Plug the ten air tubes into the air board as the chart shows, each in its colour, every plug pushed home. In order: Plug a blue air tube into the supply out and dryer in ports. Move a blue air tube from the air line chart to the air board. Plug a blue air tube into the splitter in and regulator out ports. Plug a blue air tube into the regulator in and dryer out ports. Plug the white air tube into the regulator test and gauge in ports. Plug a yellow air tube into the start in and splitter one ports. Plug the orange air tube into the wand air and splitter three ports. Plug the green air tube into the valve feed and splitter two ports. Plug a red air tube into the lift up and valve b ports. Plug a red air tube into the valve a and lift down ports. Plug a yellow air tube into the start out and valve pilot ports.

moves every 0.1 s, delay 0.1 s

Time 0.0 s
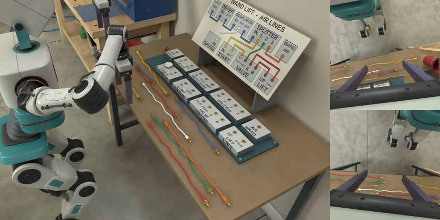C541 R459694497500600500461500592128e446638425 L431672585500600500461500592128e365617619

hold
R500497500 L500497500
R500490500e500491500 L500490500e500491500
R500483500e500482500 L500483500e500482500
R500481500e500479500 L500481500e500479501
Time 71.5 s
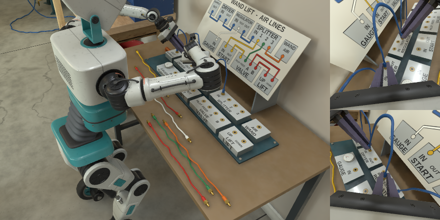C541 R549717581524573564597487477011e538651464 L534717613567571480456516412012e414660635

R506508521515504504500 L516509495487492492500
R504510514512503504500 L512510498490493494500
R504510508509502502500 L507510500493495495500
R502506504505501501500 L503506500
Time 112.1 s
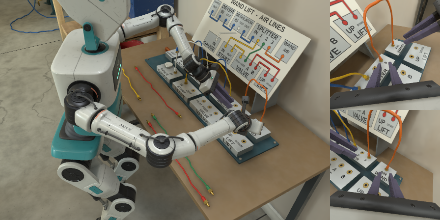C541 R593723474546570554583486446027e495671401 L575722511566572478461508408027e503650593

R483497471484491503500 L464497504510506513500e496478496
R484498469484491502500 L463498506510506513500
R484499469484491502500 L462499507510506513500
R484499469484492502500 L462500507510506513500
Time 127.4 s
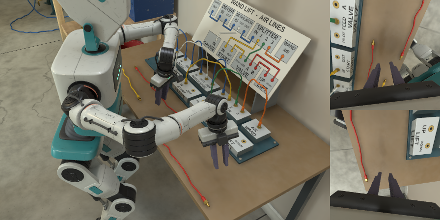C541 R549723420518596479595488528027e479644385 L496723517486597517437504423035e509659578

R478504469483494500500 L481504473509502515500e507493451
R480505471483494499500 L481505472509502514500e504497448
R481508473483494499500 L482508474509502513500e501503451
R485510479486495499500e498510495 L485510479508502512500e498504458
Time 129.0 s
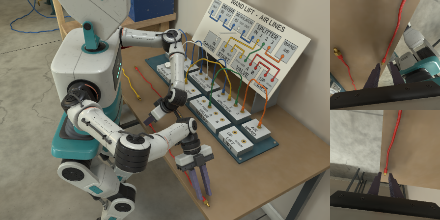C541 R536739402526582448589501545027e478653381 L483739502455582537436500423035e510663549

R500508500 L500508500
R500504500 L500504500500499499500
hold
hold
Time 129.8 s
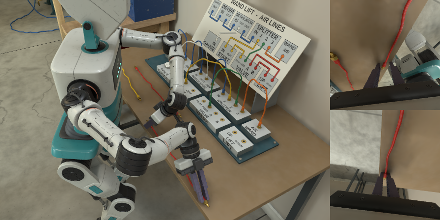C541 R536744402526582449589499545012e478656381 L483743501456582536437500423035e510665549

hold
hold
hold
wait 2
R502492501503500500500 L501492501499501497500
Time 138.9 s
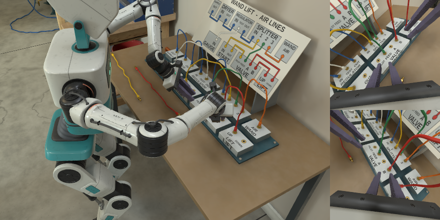C541 R555723496518580557598487486031e492656405 L530722530565576501482517403027e471639598

L500499500 B472498550
B480499536
R501501499 L501501499 B491500518
R501501498
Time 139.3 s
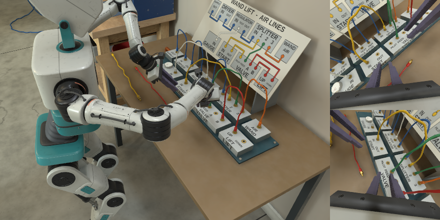C541 R543722514511580559599487500031e494656413 L514722544565576510495517402027e450639603

L502501499
hold
hold
hold
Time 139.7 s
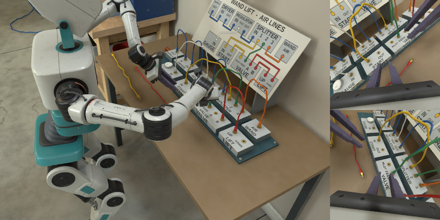C541 R544722513511580559599487500031e494656413 L515722544564576510495517402027e452639602

hold
R498499498496498499500 L491499508502503504500
R496498495492496497500 L481499518504505509500
R494498495489494496500 L474499527505507512500
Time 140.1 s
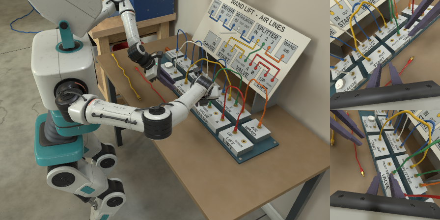C541 R543722513511582556599486502031e494655414 L512722547561578510492519402027e450638604

R494500494486493496500 L471499531506508513500e472488523
R494500494486493495500 L471499534506509514500e470489522
R494499493486493495500 L472500535506509515500e471493520
R494500493486493496500 L473500536507508515500e473496519
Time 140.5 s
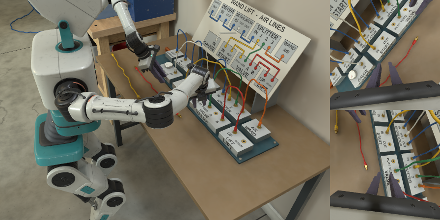C541 R541722510512591540597481515031e495649419 L500721561546588511475525406027e438633614

R494501493486493496500 L474501537507508514500e475499516
R493501493486493495500 L476501537507509514500e477500514
R493500493486493495500 L476501538507509515500e480501512
R492501493486493496500 L477501539507509515500e482506512
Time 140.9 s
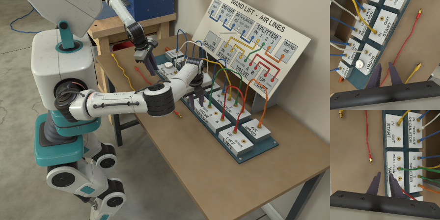C541 R538722507514597521593480530031e496644425 L489721577529594515458527413027e427633622

R492501494486493495500 L478502539507509515500e485513513
R491502496485494495500 L479502537507508514500
R489501498486494495500 L481502534507508514500
R488502501486493496500 L482502531507509514500
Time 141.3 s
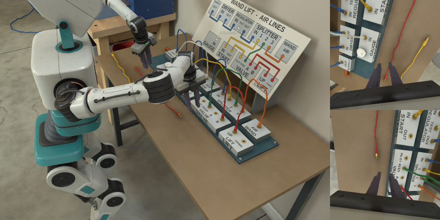C541 R534722505520598501588481543031e496638434 L480722594511597523441525423027e420637627

R488502504486493496500 L483502528507509514500e501509503
R486503508486493496500 L483503525507509515500e504509502
R485503511486493495500 L484503522507509515500
R485503514486493495500 L485503518507509514500
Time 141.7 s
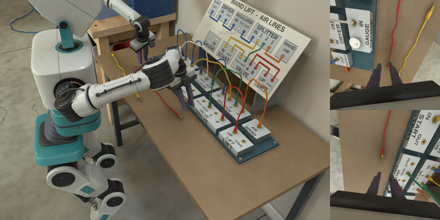C541 R528724507527595483582487556031e495635447 L473723606494594532427518434027e419640629

R485504515486493496500 L485504517507508514500
R485506516486493496500 L485505516507508514500
R486507515487493495500 L487506515506509514500
R488508512489494496500 L489508512506508512500
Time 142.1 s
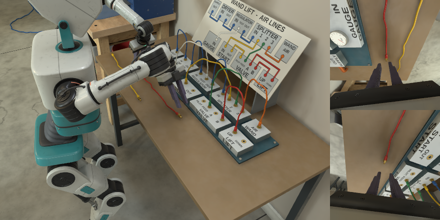C541 R521726515537586465573496568031e491636470 L466726614478587545415505448027e425640626

R492509509491495497500 L492509509505506509500
R496506504494497498500 L496506504503503505500
R498502501 L499502501501501502500
hold
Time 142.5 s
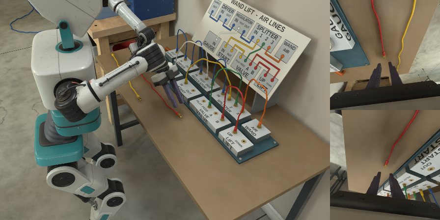C541 R519728517541581459570500571031e489639478 L463728617473582551412500453027e428641625

hold
L500500500
hold
R501500499
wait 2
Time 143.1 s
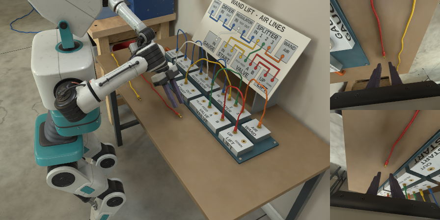C541 R519728517541582459570500571031e489639478 L463728617473582551412500453027e428641625

hold
R500509501 L499510501
R499519503 L499520501
R499526503 L499526502
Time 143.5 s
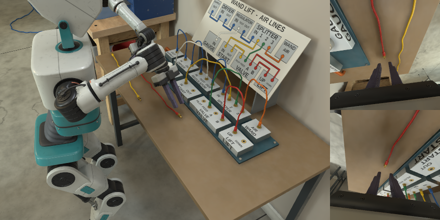C541 R519731517541582459570500571031e489642479 L463731617473582551412500453027e429643625

R499527502e505522504 L500527501e505519502
R499522502e505521501 L499522500e503518503
R500515501 L499516500
R499509500 L500509500
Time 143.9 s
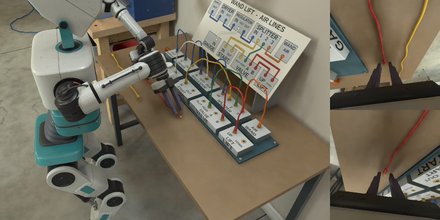C541 R519741518541582459570500571031e490650480 L463741617473582551412500453027e431650625

R499506500 L500505500
hold
L500501500
R501500500500500500469 L500500500500500500473
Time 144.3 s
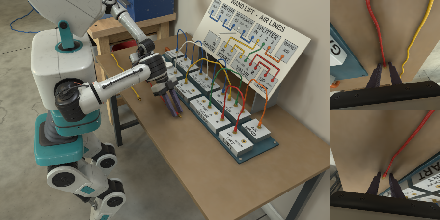C541 R518743518541582459570500571031e490651481 L463743617473582551412500453027e432651625

hold
R500500500
hold
hold
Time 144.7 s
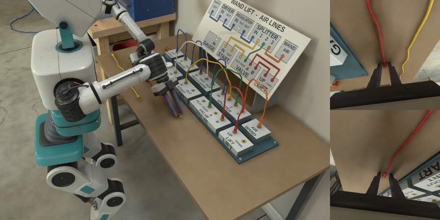C541 R518743518541582459570500571019e490651481 L463743617473582551412500453013e432650625

hold
hold
hold
R503490497503501500500 L503491497499500497500
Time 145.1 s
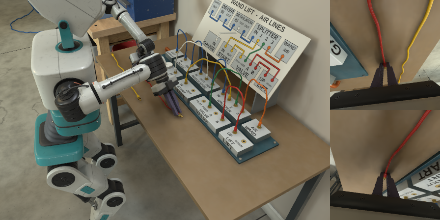C541 R518743518541582459570500571012e490651481 L463743617473582551412500453012e432650625

R506480492507501501500 L506481493497500494500
R512476484513501502500 L512476485495499490500
R517477478516503502500 L518477478494499486500
R521480474518504502500 L523480473493498484500
